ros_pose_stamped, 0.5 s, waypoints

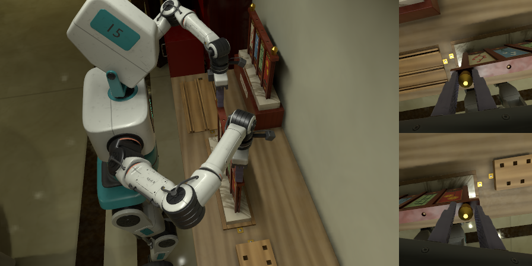R 406 -272 1070, 0 0 -100, -34 -94 0, 38. L 425 86 1070, 0 0 -100, -11 -99 0, 27. Base. Camera 197 -879 2029, 9 65 -76, 98 -20 -6
right_pose: {position: {x: 0.4063, y: -0.2723, z: 1.0701}, orientation: {x: 0.985, y: -0.174, z: 0.001, w: 0.001}}
right_gripper: {position: 0.0376}
left_pose: {position: {x: 0.4254, y: 0.0864, z: 1.0699}, orientation: {x: 0.999, y: -0.054, z: 0.000, w: 0.000}}
left_gripper: {position: 0.0267}
base: {forward: 0.0000, left: 0.0000, turn_left: 0.000}

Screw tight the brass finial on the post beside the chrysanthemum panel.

right_pose: {position: {x: 0.4057, y: -0.2722, z: 1.0704}, orientation: {x: 0.935, y: 0.355, z: -0.003, w: 0.000}}
left_pose: {position: {x: 0.4250, y: 0.0867, z: 1.0698}, orientation: {x: 0.832, y: -0.555, z: -0.001, w: 0.001}}
left_gripper: {position: 0.0000}
base: {forward: 0.0001, left: 0.0001, turn_left: 0.000}
